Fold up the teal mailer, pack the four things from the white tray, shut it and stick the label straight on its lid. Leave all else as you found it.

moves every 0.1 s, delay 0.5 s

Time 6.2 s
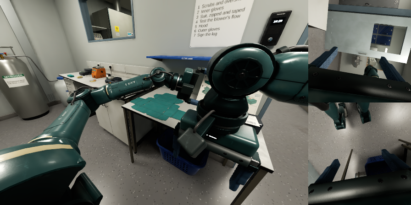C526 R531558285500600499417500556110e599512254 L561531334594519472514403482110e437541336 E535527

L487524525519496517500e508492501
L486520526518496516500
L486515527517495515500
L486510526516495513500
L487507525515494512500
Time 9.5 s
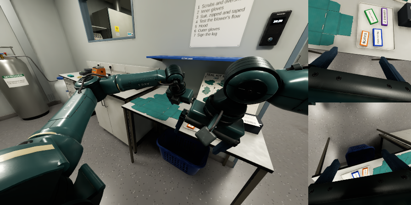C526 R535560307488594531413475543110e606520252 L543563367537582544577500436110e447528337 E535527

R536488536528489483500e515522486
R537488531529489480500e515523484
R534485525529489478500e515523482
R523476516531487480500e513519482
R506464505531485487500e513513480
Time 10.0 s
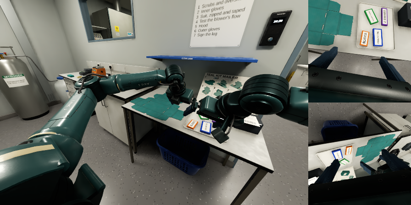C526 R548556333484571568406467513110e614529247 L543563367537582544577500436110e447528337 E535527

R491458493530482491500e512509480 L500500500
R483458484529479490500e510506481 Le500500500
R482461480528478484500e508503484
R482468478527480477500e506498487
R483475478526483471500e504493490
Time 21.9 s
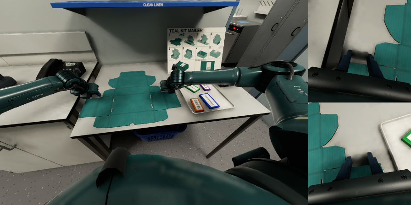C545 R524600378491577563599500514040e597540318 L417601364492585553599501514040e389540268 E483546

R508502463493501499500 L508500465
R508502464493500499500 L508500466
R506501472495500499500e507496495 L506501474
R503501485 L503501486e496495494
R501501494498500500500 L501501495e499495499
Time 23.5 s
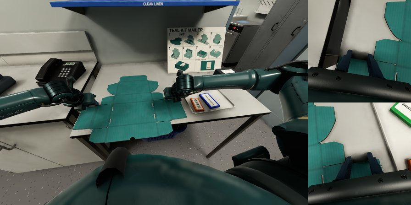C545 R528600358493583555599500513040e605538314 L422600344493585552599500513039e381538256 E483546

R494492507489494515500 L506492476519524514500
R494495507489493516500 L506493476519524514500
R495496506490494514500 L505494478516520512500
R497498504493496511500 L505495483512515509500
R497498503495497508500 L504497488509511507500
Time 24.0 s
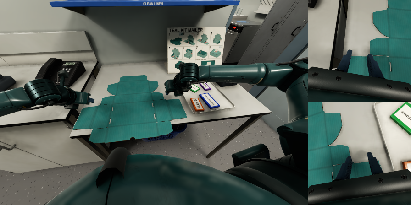C546 R527591359485586549598508516040e608535311 L423588339494576565599511496040e377535247 E483546

R498500503495497507500 L504498490507510506500
R497499503495497506500 L504497490507509506500e498508479
R498499502496498506500 L504498491507508505500e501518480
R498499502496498505500 L503499491506507505500e502522479
R499500502497498504500 L502499492505506504500e503519481
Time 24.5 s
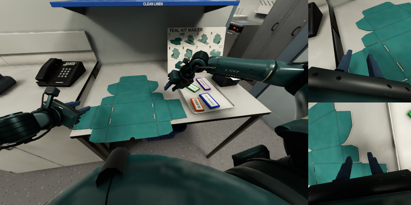C546 R524588362459586530591535522040e612536307 L426584328508554584587538467040e372539226 E483546

R499500502497498504500 L502499493505506504500e503516482
R499499501497498504500 L503499493505506504500e504516484
R499499502497498504500 L504499493505506504500e504514485
R498499501497498504500 L504499493505506504500e504512485
R498499502497499504500 L504499492505506504500e505511485
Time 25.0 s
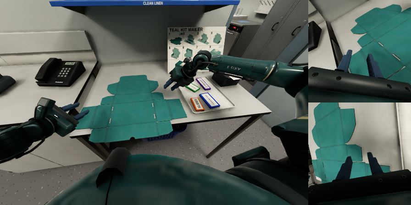C546 R523587363449583521585547522040e612537307 L428582323517544588576551460040e372544216 E483546

R498499502496498505500 L506499490506507505500e506513483
R498498503496498506500 L508499488508508506500e507514481
R498498503495497507500 L508500488508509507500e508514480
R498499502495497506500 L508500487508509507500e507508482
R498499503495497507500 L510500485509509507500e508508481
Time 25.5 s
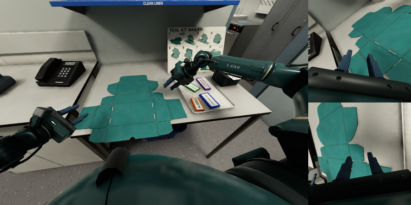C546 R522587364442580514581554523040e612538307 L429582319523538590568560457040e374552208 E483546

R497498504493496510500 L518502478513512511500e513514475
R497497505491495513500 L525504472517514514500e518518470
R497496506489494514500 L531507466520515516500
R496496507489493515500 L536510463522514518500
R496495507488493515500 L540512461523514519500
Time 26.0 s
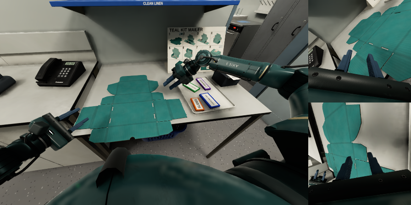C546 R521586365434575506575563521040e611540308 L432581313531530590556571457040e377558198 E483546

R497495507488494515500 L541513462523514518500
R497494507488494516500 L536522473519512515500
R497495507489494516500 L530532486513509511500
R497495507489493516500 L521534499507505506500
R497495507489493515500 L513530506e500518519
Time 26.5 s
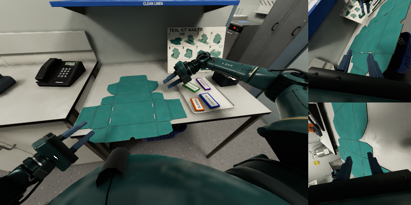C546 R519584368419558487556582515040e605546312 L446584298548512587525593474040e386565184 E483546

R498496505492496510500 L506519506
hold
L500501500
hold
L501500503
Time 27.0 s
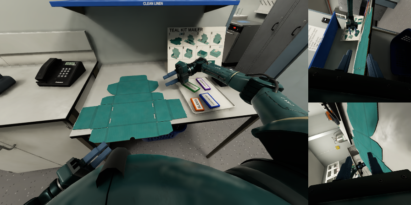C546 R518581371410528468529596501040e592554319 L463595286560500580500600500040e391573182 E483546

L512500517
L524501533e513535529
L525500533e514534531
L518500522e510521522
L509500510e505509510
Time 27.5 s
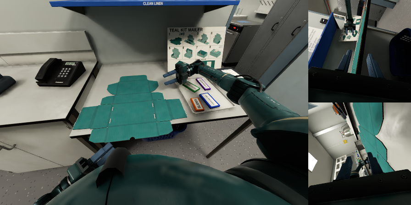C545 R518580373409517463521598495040e585556321 L465600288561500579500600500040e391576186 E483546

Le502503504
hold
hold
L500500500500500500460
hold
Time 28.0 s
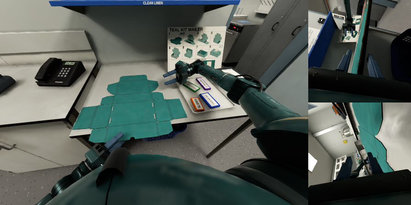C546 R518580373409518463521598495040e585556321 L474600300561500579500600500040e396588196 E483546

hold
hold
hold
hold
L500499500501500500500
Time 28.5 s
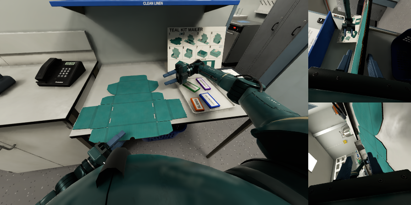C546 R518580373409518463521598495040e585556321 L474600301561500579500600500039e396588197 E483546

L500493500506500496500e498499503
L500486500512499491500e497499508
L500481500512499487500e497500510
L500480501509499487500e500503508
L500485500505500491500e501503505
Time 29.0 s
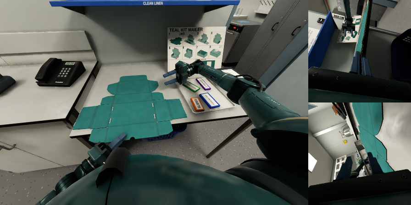C546 R518580373409518463521598495040e585556321 L474600301561500579500600500003e396588198 E483546

Le501502502
L500498500501500499500
hold
R498500499501500500500
R481501492504499501500
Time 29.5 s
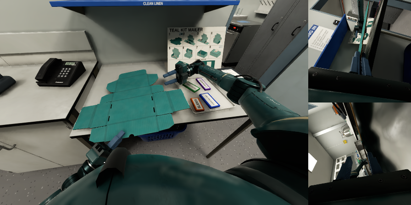C546 R518580373409518463521598495040e585556321 L474594301559481579513598514003e396589201 E483546

R461502484508498502500e503501499
R453504481507498501500e500503499
R459506483e496505501
R470507488 L500500500
R479504492
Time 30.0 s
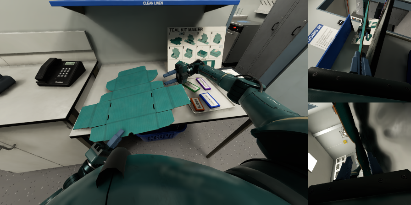C546 R517580373409518463521598495040e585556321 L474591301558476578519597516003e396589201 E483546

R489502496
hold
hold
hold
R500500500500500500493 L500500500501500500504
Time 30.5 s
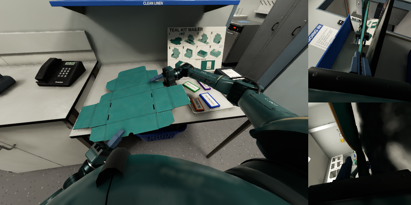C546 R499582365409520462520598504040e585558320 L474592301558476578518597516003e396589201 E483546

hold
R500500500500500500493
hold
R500500500500500500493
hold
R500500500500500500493
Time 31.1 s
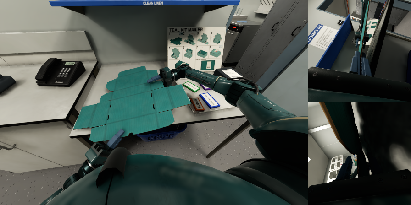C546 R495583363409520463520598504040e584559321 L474592301558476578518597516003e396589201 E483546

hold
R500500500500500500494
hold
R500500500500500500497
hold
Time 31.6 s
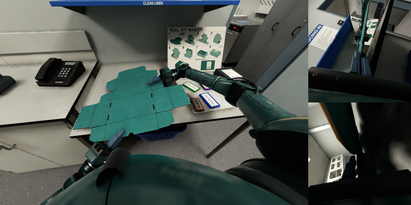C546 R495583363409520463520598504022e584559321 L474592301558476578518597517003e396589201 E483546

R500500500500500500497
hold
R499500500502499501500 L500497501493501499500
R498500502506498502504 L499492503479503498500
R497499502509497502500 L498488504467505497500
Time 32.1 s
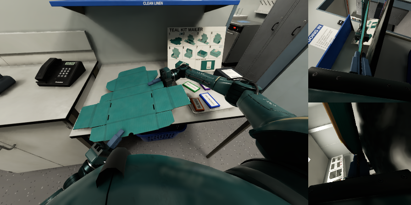C546 R495583363409520463520598504003e584559321 L474592301558476578518597517003e396589201 E483546

R497499502510497503500 L498487505463507497500
R497499501511497503500 L498488506462506497500
R497500502511496503500 L498490509461506497500e507516534
R497499502512497503500 L497491512460506496500
R497499503512497503500 L497492516460506496500
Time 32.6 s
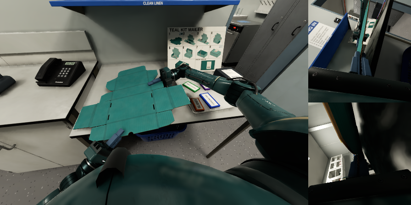C546 R495583364409519462519598505002e583559321 L474591301558481579519598509003e395588199 E483546

R497499503512497503500 L497493517460505496500
R497499502512496503500 L498494518461505496500
R498500502512496503500 L498496519461505495500
R499500501512496503500 L498497520461504495500
R499500501512497503500 L498500520461504495500
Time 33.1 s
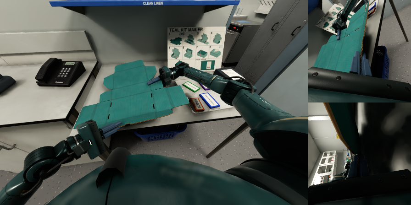C545 R494582366410522461513596523002e580559322 L473584305567527569523581447003e397593209 E483546

R498500501512497503500 L498502520461504495500e518485551
R498500501512496503500 L498504520461504495500e522486546
R499500502512496503500 L498506520461504495500e524486542
R499500501512497503500 L498509519462504495500
R499500501512497503500 L499511517463503495500e523481536
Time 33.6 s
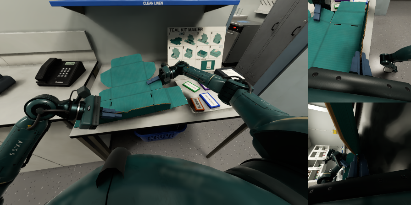C546 R494582367411524462505590543002e578559322 L471582315577558526519518403003e396586243 E483546

R499501501513497503500 L500510514469502496500e515477529
R499502502517496504500 L500505508492499501500e497483510
R499502502520495506500 L501500503515497506500e483494492
R499502502522495507500 L502498499526496509500
R500505501523496507500 L503499498527496509500
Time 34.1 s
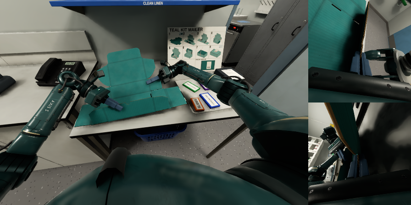C546 R493582368411525463498581558002e577559323 L470584324582554483510456411003e407579267 E483546

R501506501523496507500 L503500498528496509500
R501506501523496507500 L503500497528497509500
R500506501522496507500 L504502497527497510500
R501507502522497508500 L504503497527497510500
R501508501522497508500 L505505497527497511500
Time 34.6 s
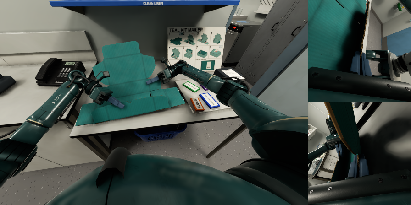C545 R492583369410527465486558580002e577560322 L471587328581554479514446417003e405573269 E483546

R501508501521498507500 L504505497525498509500
R501505500513499504500 L502503498515499506500
L501502500505500502500
L500502501
R500501501501500499500
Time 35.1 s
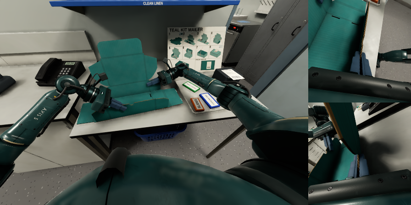C546 R493585370408525470476525594002e579564320 L473587327572568512524491403003e396575258 E483546

hold
hold
L500502500499500501537
hold
hold
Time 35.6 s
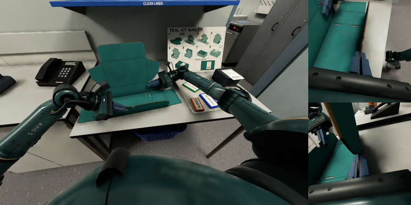C545 R493588370407523473472501596002e580566319 L474588326565569533525521406003e394577253 E483546

hold
hold
hold
hold
hold
L498498499
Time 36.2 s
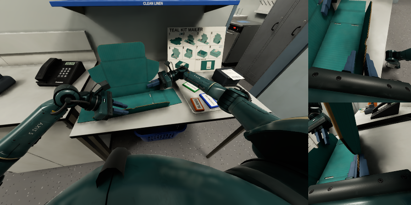C546 R493588370407523473472501596002e580566319 L474589326564569533525521406026e394577253 E483546

L489489495501500500500
L479480491
L468475491
L461475496499499499500
L456480505497499498500
L454488513495499497500
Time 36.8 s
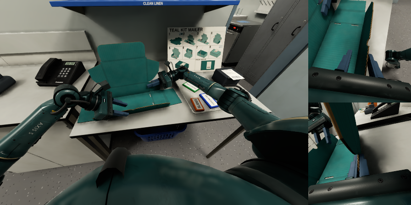C546 R493588370407523473472501596002e580566319 L474589326564569533525521406040e393576253 E483546

L454494521493499496500
L455498525492499496500
L457501528492499496500
L459502530493500496500
L463506533494500496500
